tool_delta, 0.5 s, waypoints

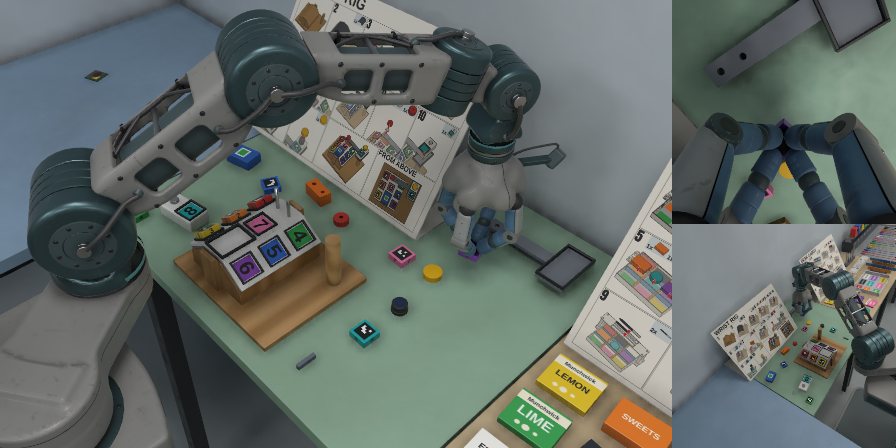R 193 693 723, 0 100 0, -56 0 -83, 11, tips 0 -15 156, 15 0 155, 0 15 156, -16 0 156. Base. Camera 747, -1 67 74, 100 1 0

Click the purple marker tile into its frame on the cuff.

R478576477499500417489t500504498i492500496m500492496r508500496 B500500500
